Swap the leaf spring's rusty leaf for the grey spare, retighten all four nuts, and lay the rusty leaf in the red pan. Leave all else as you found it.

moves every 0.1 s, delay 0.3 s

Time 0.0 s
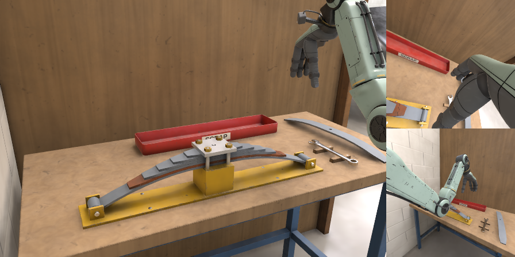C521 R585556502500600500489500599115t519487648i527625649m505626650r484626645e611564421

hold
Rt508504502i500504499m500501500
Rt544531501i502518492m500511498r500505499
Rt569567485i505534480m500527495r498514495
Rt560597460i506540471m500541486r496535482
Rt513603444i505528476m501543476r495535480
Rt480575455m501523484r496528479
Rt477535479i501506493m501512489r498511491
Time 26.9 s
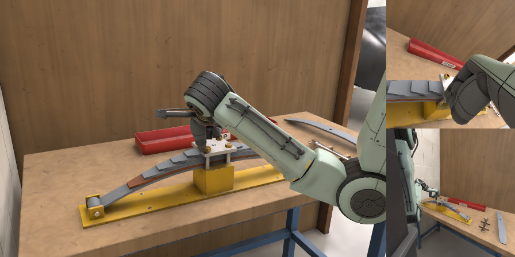C521 R511592455503597526510474596000t527552597i524555648m508553590r486548579e583584389

R509501508
R505500511i499503501
R501500512
R496500512
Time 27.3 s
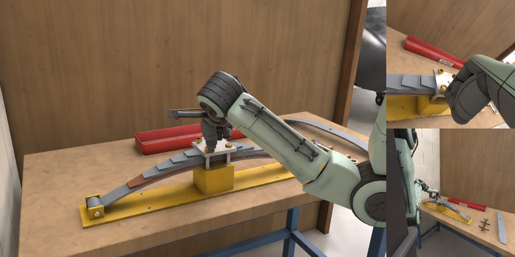C521 R516592456503597526510474596000t527552597i524556648m508553590r486548579e588585388

R492500510i499503501
R488500507
R487500502
R488500498
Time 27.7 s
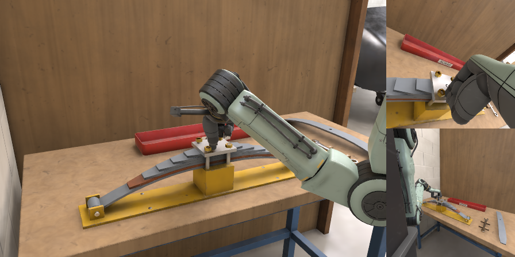C521 R516592461503597525511474596000t527553597i523559650m508553590r486548579e586585389

R489500494i500497499
R491500490
R494500486
R499500484i501495499
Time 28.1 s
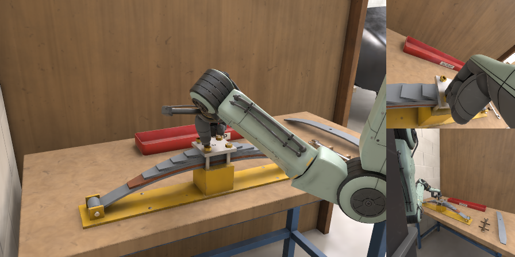C521 R511592461503597526511474596000t527553596i522563651m508553590r486548579e582584390

R507500485i501493498
R516500489i501492498
R521500496i501490497
R519499503i500495498
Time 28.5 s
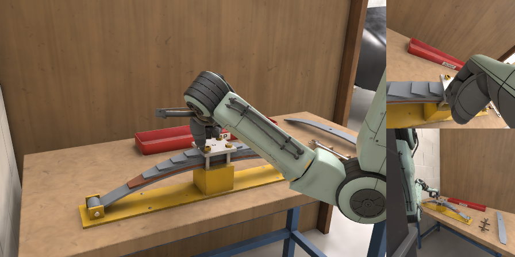C521 R509592456502597526510474596000t527553596i523564651m508553590r486548579e583584389

R511500509i500498499
R503501512i499501501
R499501512i499504501
R496500511i499506502
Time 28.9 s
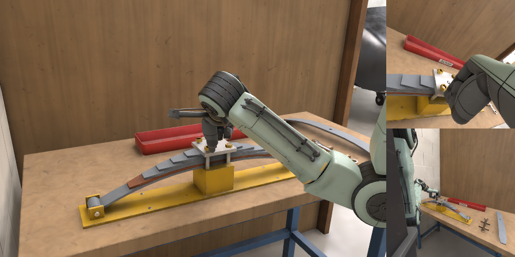C521 R517592456503597526510474596000t527553597i524553647m508553590r486548579e588585388

R492500510i499504501
R488500507i499504501
R485501502i499504501
R486501497
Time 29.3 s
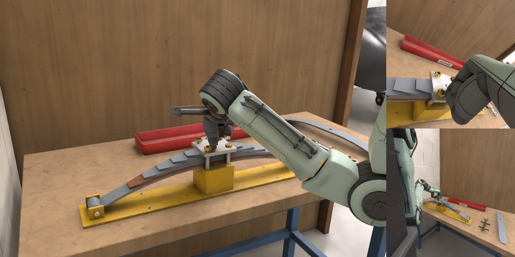C521 R517592461503597525511474596000t527552597i523557649m508553590r486548579e586585389

R488500492
R491499489
R495499486i501497499
R500500483i501495499
